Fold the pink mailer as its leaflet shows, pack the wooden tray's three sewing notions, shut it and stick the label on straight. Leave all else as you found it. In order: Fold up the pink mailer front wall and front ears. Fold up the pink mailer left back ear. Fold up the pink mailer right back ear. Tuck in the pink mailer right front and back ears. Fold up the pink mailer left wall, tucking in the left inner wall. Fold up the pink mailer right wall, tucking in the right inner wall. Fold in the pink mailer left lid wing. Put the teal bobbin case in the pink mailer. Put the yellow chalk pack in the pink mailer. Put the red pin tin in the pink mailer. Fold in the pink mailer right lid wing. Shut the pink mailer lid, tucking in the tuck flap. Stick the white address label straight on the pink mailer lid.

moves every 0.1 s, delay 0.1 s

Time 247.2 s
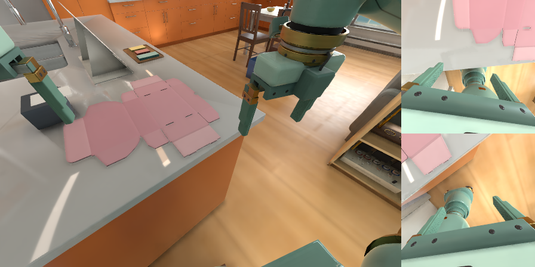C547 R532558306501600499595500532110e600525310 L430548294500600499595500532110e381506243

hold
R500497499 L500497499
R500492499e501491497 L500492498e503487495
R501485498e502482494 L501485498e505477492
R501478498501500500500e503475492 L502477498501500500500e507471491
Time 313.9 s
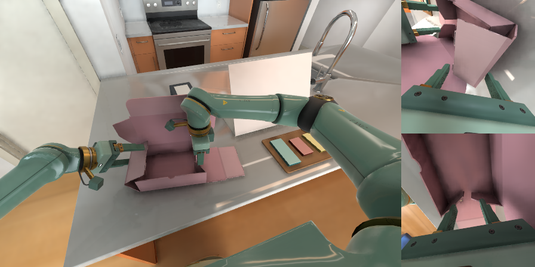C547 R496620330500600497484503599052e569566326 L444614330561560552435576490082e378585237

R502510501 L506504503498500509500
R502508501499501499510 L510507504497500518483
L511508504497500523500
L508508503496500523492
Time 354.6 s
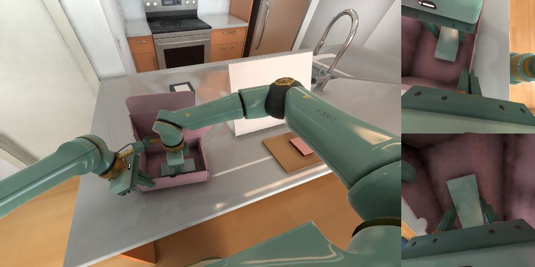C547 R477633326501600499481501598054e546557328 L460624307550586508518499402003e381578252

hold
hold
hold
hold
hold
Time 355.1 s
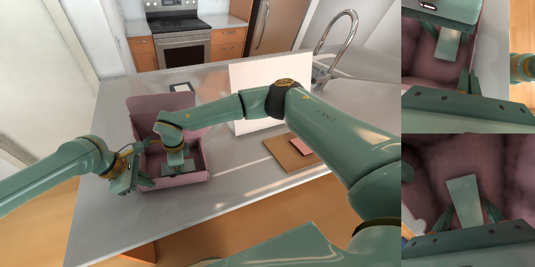C547 R477634326501600499481501598068e546557328 L460623307550586508518499402003e381578252

R500477500
R502455501
R514448503
R529454505500500500500
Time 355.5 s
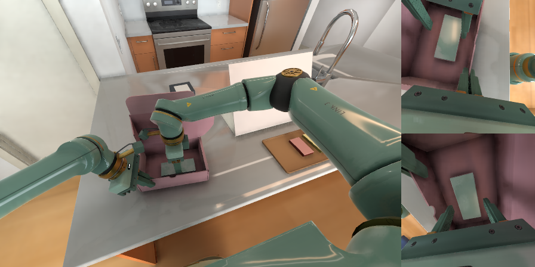C547 R478622327500600499481501598068e548552329 L460623307550586508518499402003e381578252

R547471508
R560488510
R566497511500499499500
R567499512500496499500
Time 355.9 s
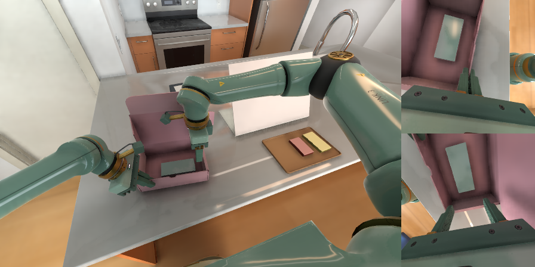C547 R498612331500600500481500598068e566544329 L460623307550586508518499402003e381578252

R566501513499486499500
R567503514499476499500e556492475
R567505514500471499500e551492472
R566505513500470499503
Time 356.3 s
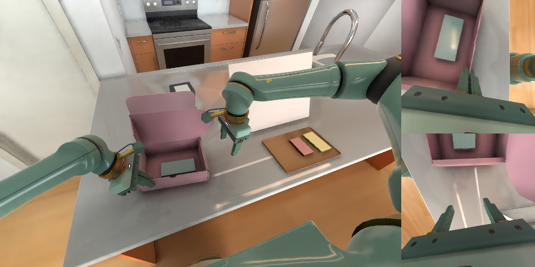C547 R526613337500600499458500591068e591542321 L460624307550586508518499402003e381578252

R565505514500471499500
R566505515500470499500
R566505514500470499500
R566505514500471499500
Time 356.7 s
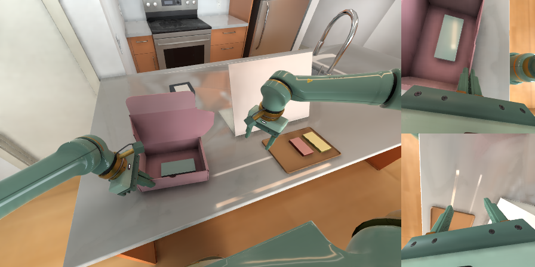C547 R553615343500600499423500564071e610541307 L460624307550586508518499402003e381578252

R566505514500471499500
R566505514500470499500
R566505514500470499500
R566505514500471499503
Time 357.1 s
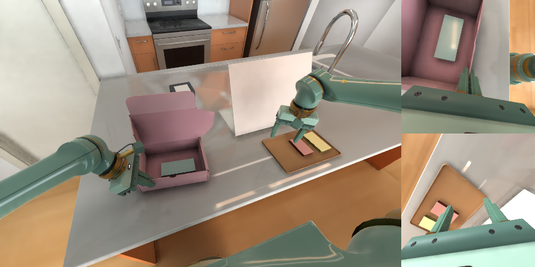C547 R580617350500600499403500526071e620543294 L460624307550586508518499402003e381578252

R566505514500471499500
R567505514500470499500
R566505514500470500500
R562504513500472500500
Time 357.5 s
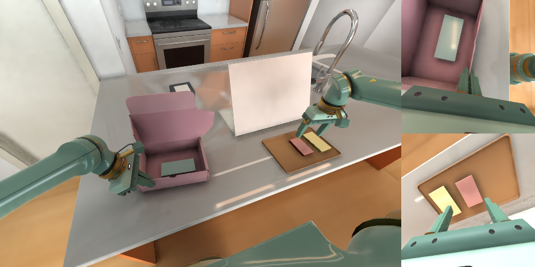C547 R607619356500600499401500483074e624545288 L460624307550586508518499402003e381578252

R539502508500483499500
R515500503
R502500500501499499500
hold
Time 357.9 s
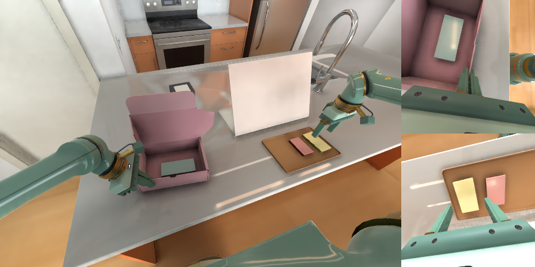C547 R620620359500600499407499464074e623545290 L460624307550586508518499402003e381578252

hold
R502511500500500500495
R502522501500500500493
R502525501
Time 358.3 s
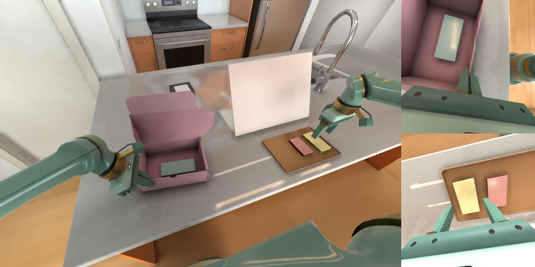C547 R621623359500600499407500463067e623545290 L460624307550586508518499402003e381578252

R502521501
R501515500
R500511500
R500506500
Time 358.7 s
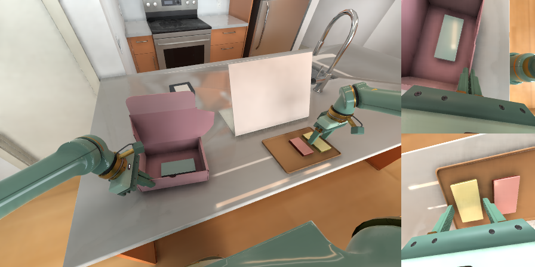C547 R621632359500600499407500464067e621547293 L460624307550586508518499402003e381578252

hold
hold
R500499499500500500460
R500499499500500500460
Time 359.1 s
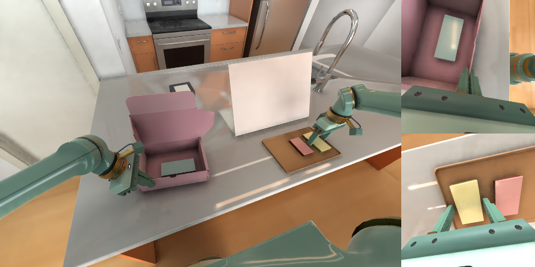C547 R621633360500600499407500463067e621548294 L460624307550586508518499402003e381578252

R500500500500500499460
R500500500500500500490
R500500500500500500490
R500500499500500500490
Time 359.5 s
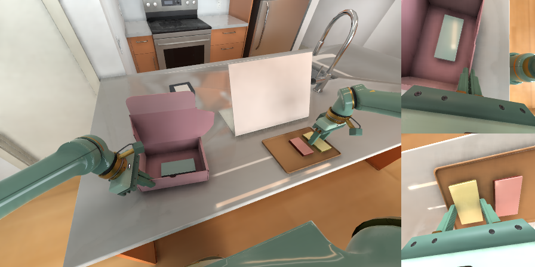C547 R621633360500600499407500464054e621548294 L460624307550586508518499402003e381578252

hold
hold
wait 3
R497485499500505500500
R493471498500513500500
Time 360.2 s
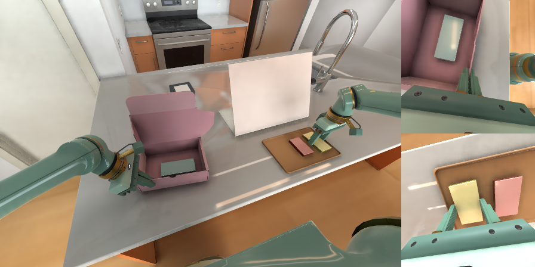C547 R621632359500600499407500464054e621547293 L460624307550586508518499402003e381578252

R484468496500527500500
R477473495500539500500
R473476494500545500500
R470478493500544500500
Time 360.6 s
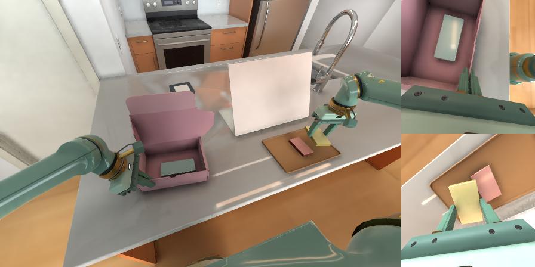C547 R614620358501600500400501507054e624546289 L460624307550586508518499402003e381578252

R462483491500536500500
R451488489499527501500
R441493487499519501500
R435496485500514500500
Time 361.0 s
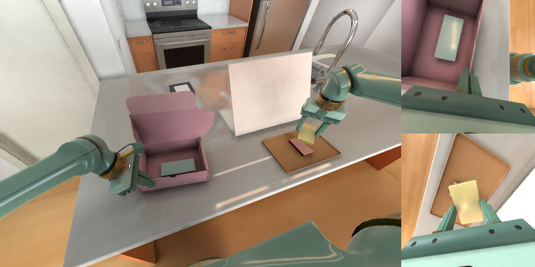C547 R596614354500600500415501553054e624545288 L460624307550586508518499402003e381578252

R433498484500512500500e489495520
R432498484500512501500e484493525
R433498484500512501500
R433498484499511501500
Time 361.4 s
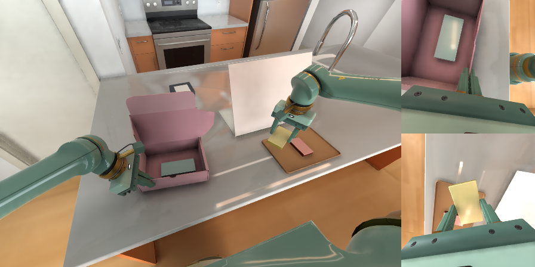C547 R568613347501600500427501568054e619543296 L460624307550586508518499402003e381578252

R432498484499511501500
R432498484500511501500
R432498484500512501500e458498536
R432497484500512501500
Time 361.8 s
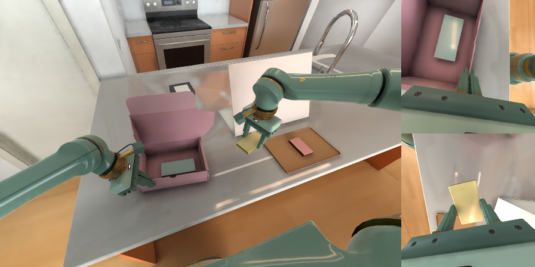C547 R540612340501600500439501579054e607543310 L460624307550586508518499402003e381578252

R432497484500512501500
R432498484500512501500
R432498485500515501500
R432499485499518501500
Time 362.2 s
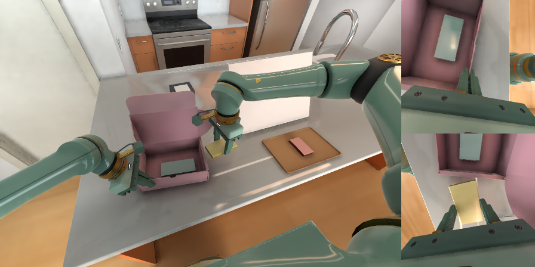C547 R512611334501600500455501589054e586543323 L460623307550586508518499402003e381578252

R433501486500519501500
R436506487500518501500
R446514489500511501500
R459524492500504501500
